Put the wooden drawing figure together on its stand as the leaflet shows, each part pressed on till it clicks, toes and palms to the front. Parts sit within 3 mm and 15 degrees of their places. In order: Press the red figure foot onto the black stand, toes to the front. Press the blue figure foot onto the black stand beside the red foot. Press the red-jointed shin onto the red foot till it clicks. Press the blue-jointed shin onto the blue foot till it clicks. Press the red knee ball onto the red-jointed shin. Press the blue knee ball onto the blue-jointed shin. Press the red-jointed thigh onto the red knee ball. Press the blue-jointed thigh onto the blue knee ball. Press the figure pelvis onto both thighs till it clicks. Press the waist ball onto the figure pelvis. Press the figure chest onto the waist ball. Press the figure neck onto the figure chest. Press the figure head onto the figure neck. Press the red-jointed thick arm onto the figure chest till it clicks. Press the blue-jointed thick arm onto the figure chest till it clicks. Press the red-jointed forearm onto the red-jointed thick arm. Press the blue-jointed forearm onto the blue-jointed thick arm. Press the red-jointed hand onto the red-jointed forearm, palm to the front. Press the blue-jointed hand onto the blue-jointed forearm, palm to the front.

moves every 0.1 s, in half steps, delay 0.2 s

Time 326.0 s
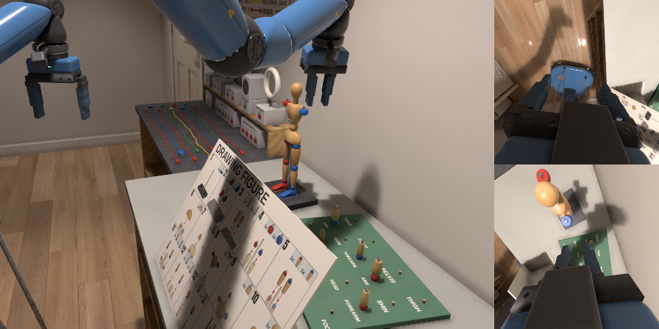C524 R545563469498598519599500512015e494523397 L397569460500600500600500499094e364536392

R530560424502506501500
R529560421503506499500
R529560421503508499500
R528560423502508501500
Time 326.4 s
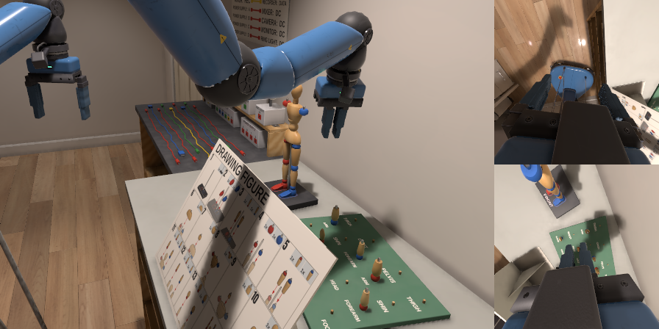C524 R552577452498598521600500508015e493530386 L397569461500600500600500499094e364536392

R528560423502506501500
R528562423503506499500
R528560423501506498500
R529560421500506500500
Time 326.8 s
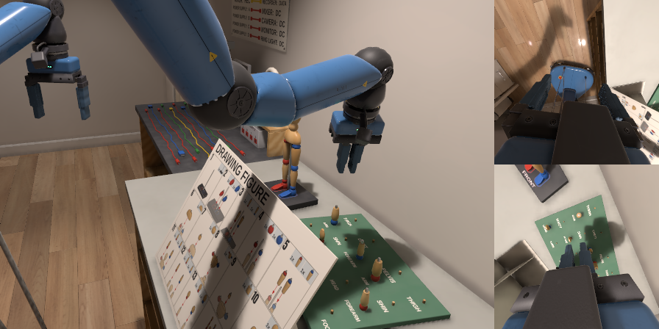C524 R558591434499597523600501502015e492534376 L397569461500600500600500499094e364536392

R528558423503508499500
R528556425503508499500
R525552430502506501500
R522542444
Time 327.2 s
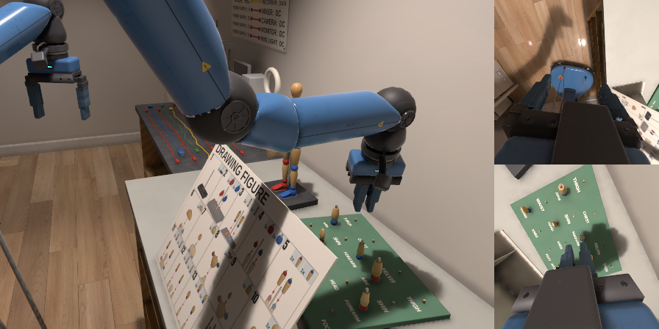C524 R565604417501597525600500497015e493536369 L397569461500600500600500499094e364536392

R516532459501504498500
R510520474
R505512483
R502506490
